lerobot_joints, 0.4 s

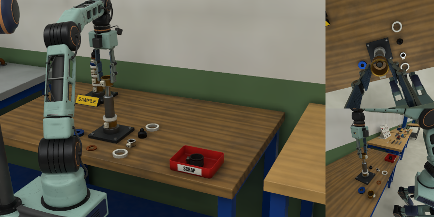R joints -27 28 -16 63 8 91 14, 549 161 253, 0 0 -100, -3 -100 0, 49. Torso joints 217. Base. Camera -904 -821 818, 82 42 -38, 44 -90 -4
{"j1.pos": -27.1, "j2.pos": 27.6, "j3.pos": -16.4, "j4.pos": 62.7, "j5.pos": 7.5, "j6.pos": 90.7, "j7.pos": 14.1, "grip.pos": 36, "t1.pos": 217.2, "forward.pos": 0.0, "left.pos": 0.0, "turn_left.pos": 0.0}

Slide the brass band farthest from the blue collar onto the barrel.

{"j1.pos": -27.7, "j2.pos": 27.3, "j3.pos": -16.0, "j4.pos": 71.0, "j5.pos": 7.3, "j6.pos": 82.7, "j7.pos": 13.9, "grip.pos": 31, "t1.pos": 217.3, "forward.pos": 0.0, "left.pos": 0.1, "turn_left.pos": 0.0}
